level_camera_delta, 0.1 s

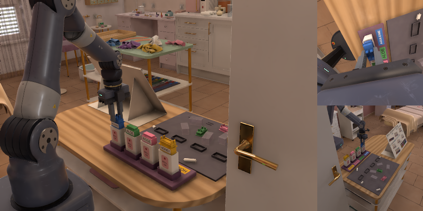R -185 499 1121, 0 100 0, 73 0 68, 23. Base. Camera 647, -2 38 93, 100 5 0

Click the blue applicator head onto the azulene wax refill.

R500501500500500500515 B500500500
